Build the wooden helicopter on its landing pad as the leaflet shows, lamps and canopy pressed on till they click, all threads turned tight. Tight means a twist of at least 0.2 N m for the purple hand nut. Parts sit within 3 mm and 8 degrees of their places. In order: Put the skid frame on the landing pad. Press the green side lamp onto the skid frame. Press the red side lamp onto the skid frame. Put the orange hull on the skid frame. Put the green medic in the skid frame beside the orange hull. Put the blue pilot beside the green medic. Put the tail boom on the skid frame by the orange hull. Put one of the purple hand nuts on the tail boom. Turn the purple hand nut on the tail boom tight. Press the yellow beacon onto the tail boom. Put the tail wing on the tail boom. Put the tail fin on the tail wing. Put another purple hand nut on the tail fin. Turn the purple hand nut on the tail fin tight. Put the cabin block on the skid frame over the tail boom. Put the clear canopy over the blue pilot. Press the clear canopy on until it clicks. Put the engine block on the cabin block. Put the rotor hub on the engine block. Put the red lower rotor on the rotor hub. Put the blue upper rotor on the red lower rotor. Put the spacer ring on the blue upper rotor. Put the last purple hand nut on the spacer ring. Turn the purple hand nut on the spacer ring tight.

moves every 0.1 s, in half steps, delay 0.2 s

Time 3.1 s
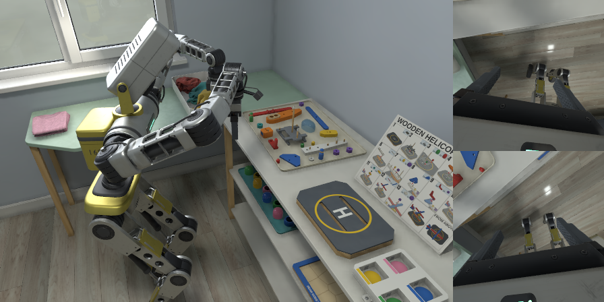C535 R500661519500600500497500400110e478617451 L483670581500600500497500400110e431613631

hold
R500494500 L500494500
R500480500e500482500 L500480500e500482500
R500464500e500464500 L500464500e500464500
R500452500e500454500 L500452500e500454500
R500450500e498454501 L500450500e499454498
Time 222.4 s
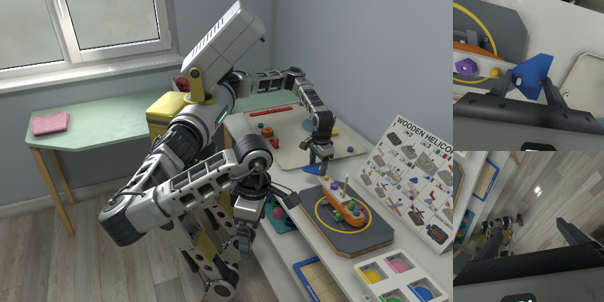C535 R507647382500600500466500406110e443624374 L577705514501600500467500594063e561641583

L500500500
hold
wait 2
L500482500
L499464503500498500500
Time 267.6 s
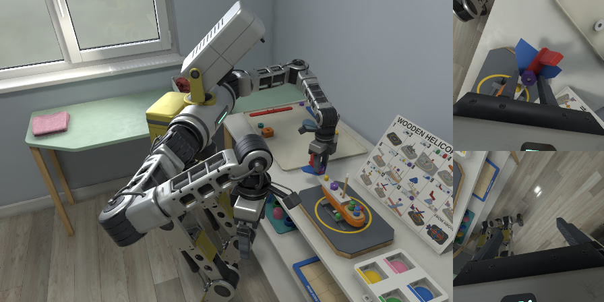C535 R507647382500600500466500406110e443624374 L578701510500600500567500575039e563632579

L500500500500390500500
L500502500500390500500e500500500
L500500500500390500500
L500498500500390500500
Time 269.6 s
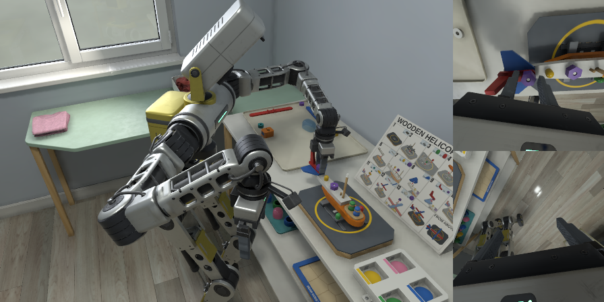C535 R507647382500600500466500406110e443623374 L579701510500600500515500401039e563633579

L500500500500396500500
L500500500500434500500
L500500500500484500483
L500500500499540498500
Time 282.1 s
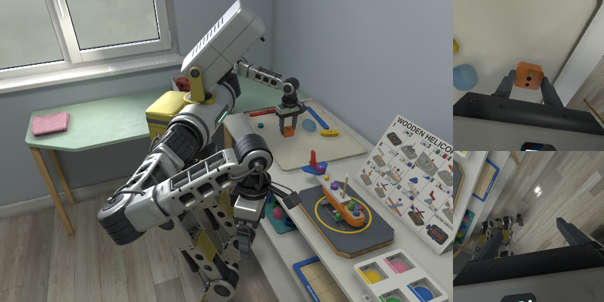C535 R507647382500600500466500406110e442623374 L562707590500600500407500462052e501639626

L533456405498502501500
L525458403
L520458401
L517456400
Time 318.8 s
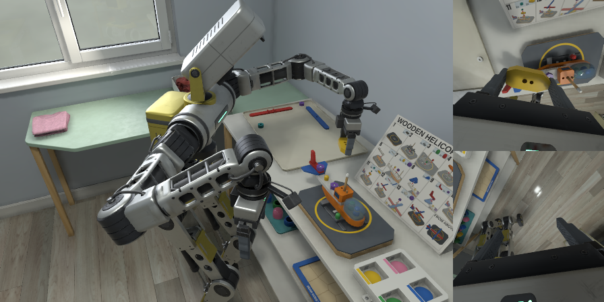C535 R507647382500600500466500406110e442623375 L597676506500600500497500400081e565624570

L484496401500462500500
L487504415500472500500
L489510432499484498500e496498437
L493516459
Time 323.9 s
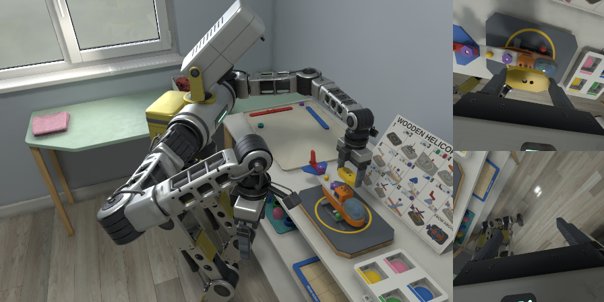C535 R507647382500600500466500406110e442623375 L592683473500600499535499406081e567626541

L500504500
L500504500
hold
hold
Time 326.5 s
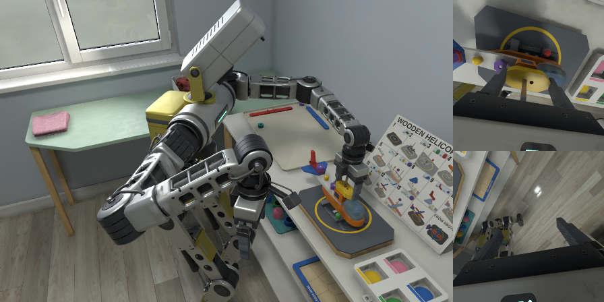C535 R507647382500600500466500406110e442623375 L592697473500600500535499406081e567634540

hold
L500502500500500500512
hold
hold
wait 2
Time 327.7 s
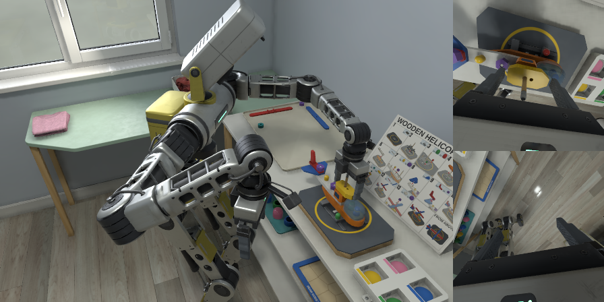C535 R507647382500600500466500406110e442623375 L592693473500600499535499406093e567632541

L473436576500500500460
L466460597500502500500
L465474604
L465482609501502502500e480488608
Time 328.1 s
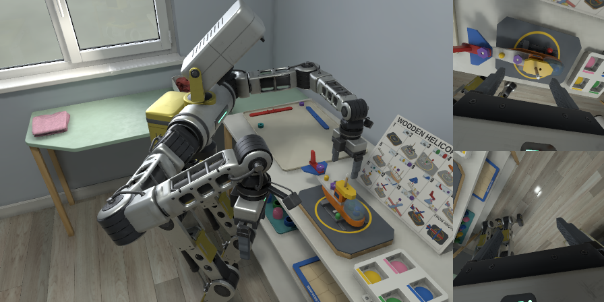C535 R507647382500600500466500406110e442623375 L588677482501600499535499406093e568623551

L468488612501502502484
L472496614501502502500
L476504614501504502500
L481512614
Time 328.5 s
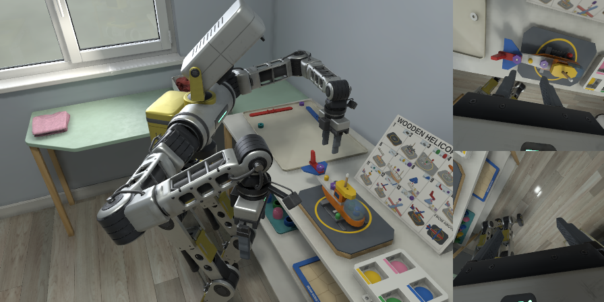C535 R507647382500600500466500406110e442623375 L581672505501600499533498406050e564621575

L484520613
L489528613503502501500
L492532611
L491534609501502502500
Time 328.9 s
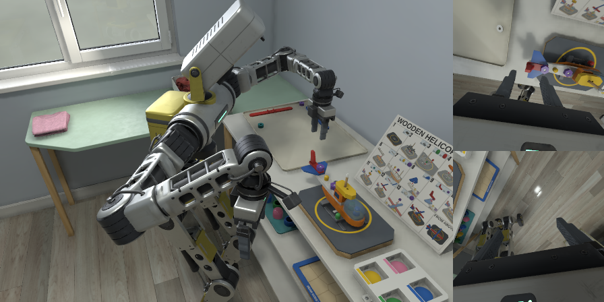C535 R507647382500600500466500406110e442623375 L577674529501600499531498405050e553625597

L484536608500502500500
L479534606502504499500
L475532606
L472532605
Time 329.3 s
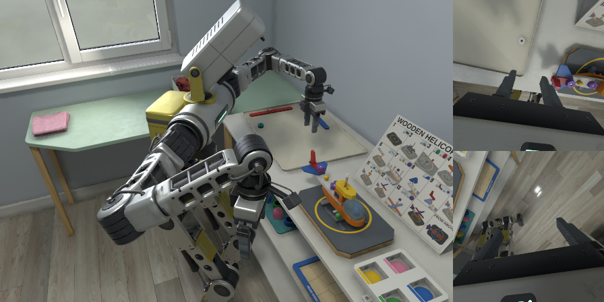C535 R507647382500600500466500406110e442623375 L575681552500600499530499405050e536630613

L467532605501502502500
Re500498500 L462530604e398516528
L459530603500502500500
L458532599
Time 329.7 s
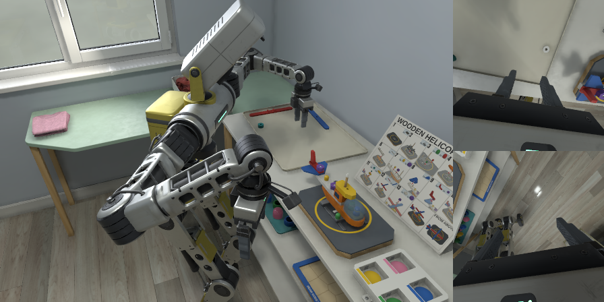C535 R507647382500600500466500406110e442623375 L569688575500600499528499404050e515633623

L454534601502502499500
L450532598502504499500
L447532595e416506492
L443534593501502502500e421504490
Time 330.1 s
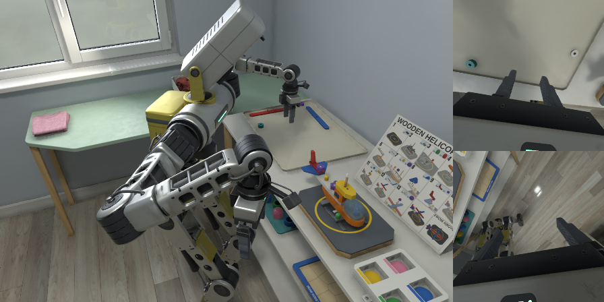C535 R507647382500600500466500406110e442623375 L559695596501600499527499404050e494635626

L441536592501502502500e429504486
L439536588
L439534584500502500500
L445530574
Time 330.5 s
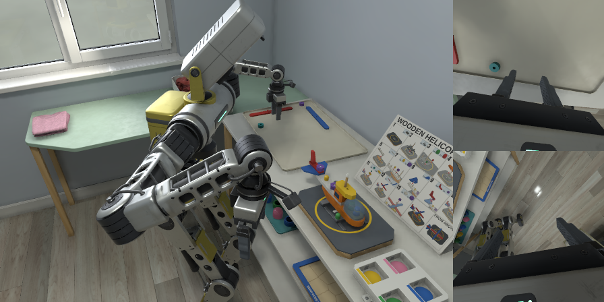C535 R507647382500600500466500406110e442623375 L547702616500600499525499403050e477636624

L454526561500502500500e470506488
L468520543
L478512529502502499500
L491504513
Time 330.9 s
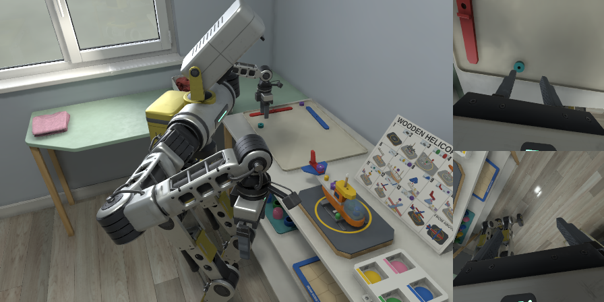C535 R507647382500600500466500406110e442623375 L536709632500600499524499403050e467636621

hold
L500500500
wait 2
L502514499
L502530499501500502500
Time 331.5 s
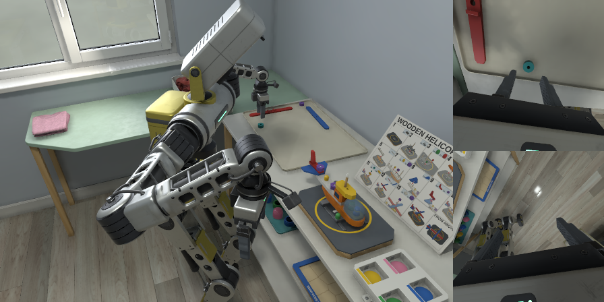C535 R507647382500600500466500406110e442623375 L533711636501600500523499403050e465637620

L503546501
L500554500e515522504
L500550500
L500540500
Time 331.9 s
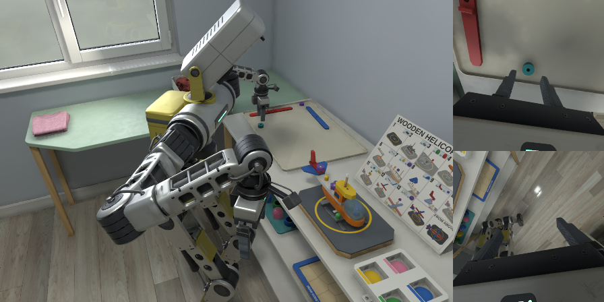C535 R507647382500600500466500406110e442623375 L533716636500600500523500403050e467638621

L500530500
L500522500
hold
L500502500
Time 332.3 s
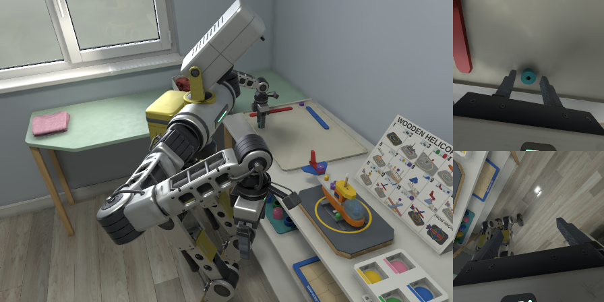C535 R507647382500600500466500406110e442623375 L533726636500600500523500403050e469641622

hold
L500500500500500500460
L500500500500500500460
L500500500500500500460
L500500500500500500473
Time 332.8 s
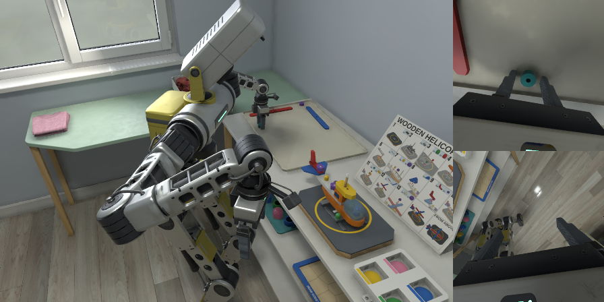C535 R507647382500600500466500406110e442623375 L533727636500600500523500403050e470641622

hold
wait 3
L509492487
L522484471500498500500
L537474453
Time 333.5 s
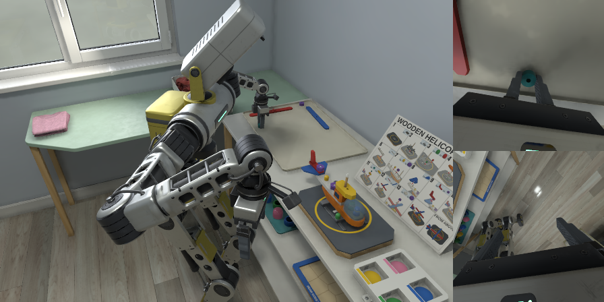C535 R507647382500600500466500406110e442623375 L533727636500600500523500403027e470641622

L549466438e527498509
L557460425500498500500e537498511
L558458420e546502511
L555458417
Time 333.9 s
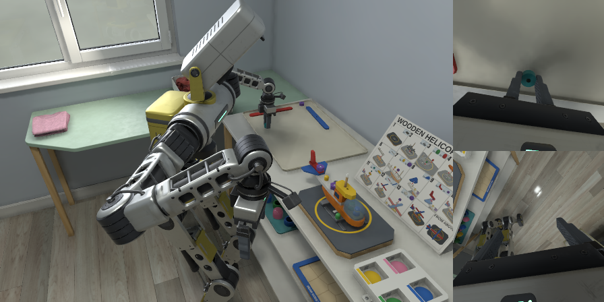C535 R507647382500600500466500406110e442623375 L542721625500600500524500403027e473640623

L554458415498498501500
L553458413
L550460413500498500500
L548460412500498500500e574500501
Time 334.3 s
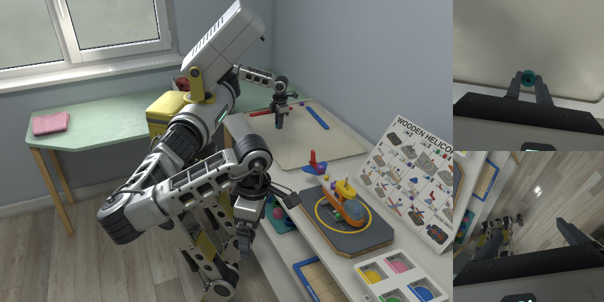C535 R507647382500600500466500406110e442623375 L554712607500600500525500403027e485640625

L544462409
L543462407500498500500
L540464404500496500500
L537464404
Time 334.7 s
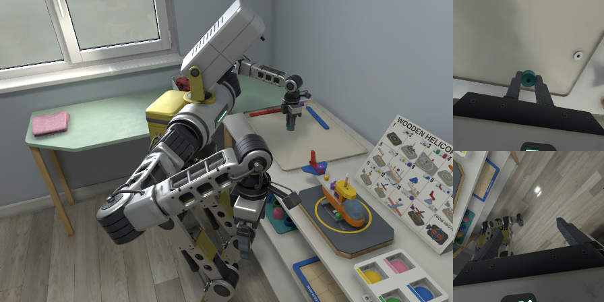C535 R507647382500600500466500406110e442623375 L563703588499600500526501404027e501639626

L533464404
L530462403499498498500
L527462402
L523460402497498499500
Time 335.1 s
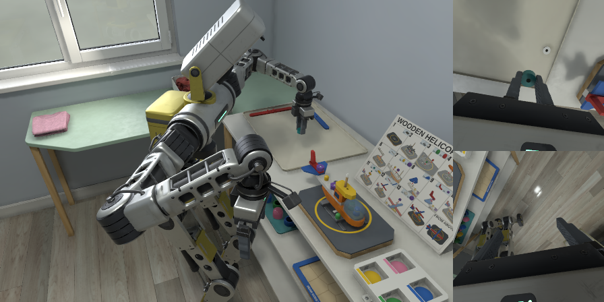C535 R507647382500600500466500406110e442623375 L571695567499600501528501404027e521634621

L518460402498498501500
L513458400e575464439
L508458400500498500500e569460432
L507460401
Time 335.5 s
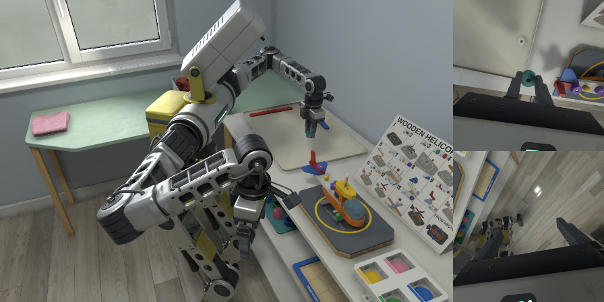C535 R507647382500600500466500406110e442623375 L576687546499600500530500404027e539628611

L508462400500498500500
L511468396497498499500
L516474396497498499500
L520480396500498500500e542476405
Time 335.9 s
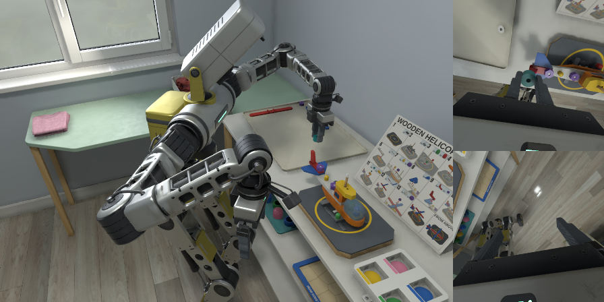C535 R507647382500600500466500406110e442623375 L577678525500600501531501405027e553620595

L524484395500498500500e536476397
L528488395
L530492398499498498500
L533496404
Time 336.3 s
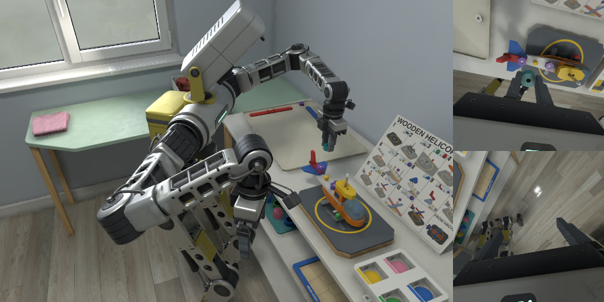C535 R507647382500600500466500406110e442623375 L582674502499600501533501405027e563615574

L533500408497498499500
L529506423
L524510439
L515516463
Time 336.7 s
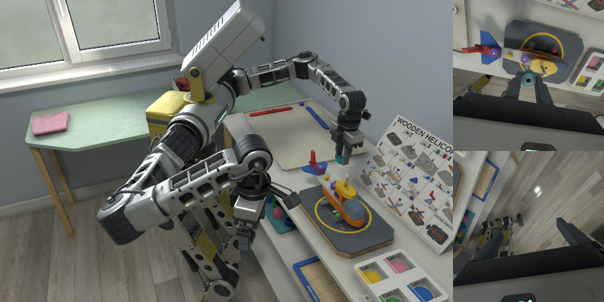C535 R507647382500600500466500406110e442623375 L588673482499600500534500406027e566615552

L508520480
L504514494
hold
hold
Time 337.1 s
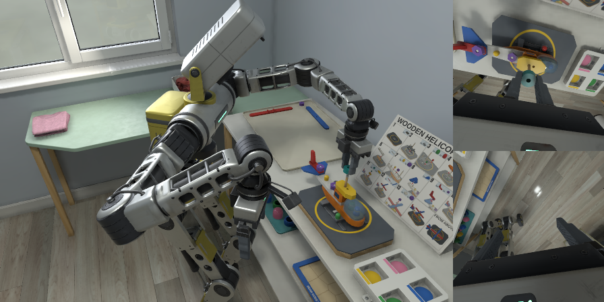C535 R507647382500600500466500406110e442623375 L591677475500600500534500406027e566618542

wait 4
L500502500
L502504499
L502506499
L500508500
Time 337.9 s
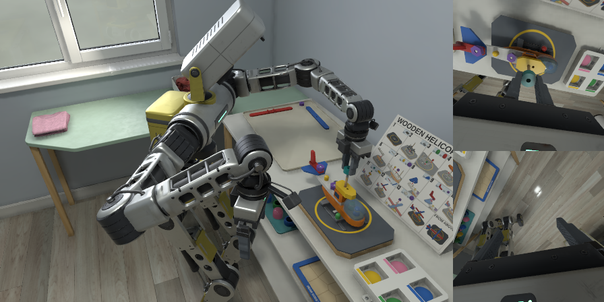C535 R507647382500600500466500406110e442623375 L591677475500600499534499406027e566619542

L498512501
L500512500
L500512500
L500512500
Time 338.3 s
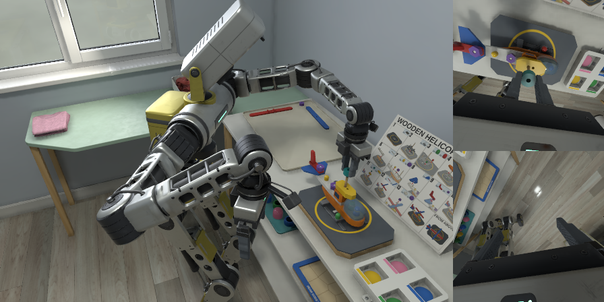C535 R507647382500600500466500406110e442623375 L591679475500600500534500406027e567619542

L500512500e500500500
L500512500e500500500
L500510500
L500512500
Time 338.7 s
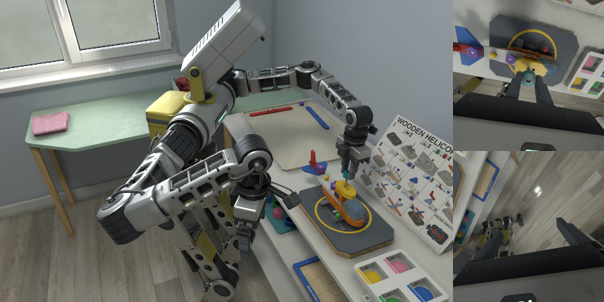C535 R507647382500600500466500406110e442623375 L591682475500600499534500406027e567620542

L500512500
L500512500
L500512500
L500512500
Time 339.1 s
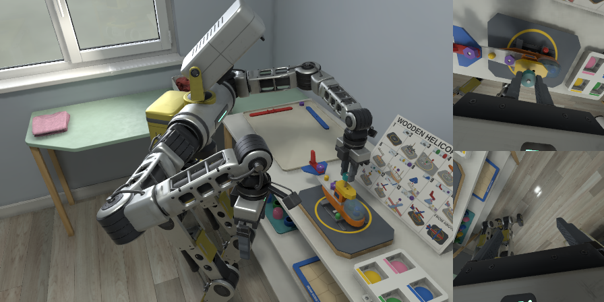C535 R507647382500600500466500406110e442623375 L591684475500600500534500406027e567621542

L500512500
L500510500
L500510500
L500512500
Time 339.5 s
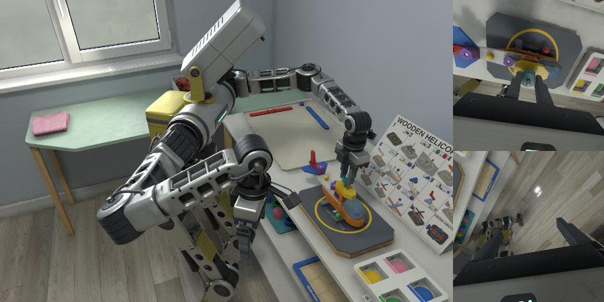C535 R507647382500600500466500406110e442623375 L591687475500600500534500406027e567623542

L500512500
L500512500
L500512500
L500512500
